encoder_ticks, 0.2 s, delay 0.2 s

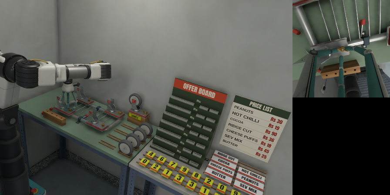R joints 85 25 -106 96 -97 72 26, 452 -5 65, 0 0 -100, -69 -72 0, 27, tips 0 -18 200, 22 9 201, -16 9 200. Torso joints 421. Base. Camera -636 -1120 981, 81 39 -45, 49 -86 13
3021,2335,838,3141,947,2869,2345,27,0,-18,200,22,9,201,-16,9,200,421,0,0,2048

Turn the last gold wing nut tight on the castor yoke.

3046,2348,837,3160,960,2876,1936,32,0,-25,200,-20,16,188,-16,9,200,421,0,0,2048
